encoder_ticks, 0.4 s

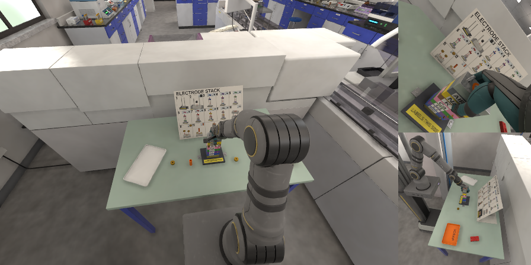R joints 5 18 4 122 6 3 -9, 503 4 148, 0 0 -100, 100 1 0, 34, tips 13 15 104, 20 61 106, 5 61 105. Torso joints 592. Base. Head -8 48. Camera 18 148 762, 66 -9 -74, -14 -99 0
2105,2250,2088,3438,2121,2084,1949,34,13,15,104,20,61,106,5,61,105,592,0,0,2048,1958,2594

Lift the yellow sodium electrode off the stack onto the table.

2090,2250,2073,3440,2122,2083,1955,15,16,50,92,18,45,100,4,46,99,592,0,0,2048,1958,2594
